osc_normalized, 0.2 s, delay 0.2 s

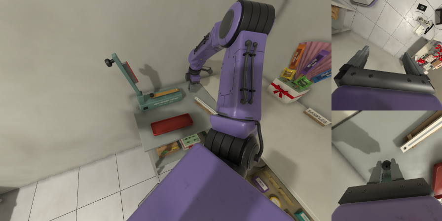R 405 -585 55, -1 0 -100, -81 59 1, 25. L 460 401 302, 0 0 -100, 0 100 0, 94. Head -45 52. Camera 103 -53 582, 43 -43 -79, -71 -71 0

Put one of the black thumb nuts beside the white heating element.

[-0.003, 0.003, -0.037, 0.000, 0.000, 0.000, 0.66, 0.000, 0.000, 0.000, 0.000, 0.000, 0.000, -1.00, 0.000, 0.000]
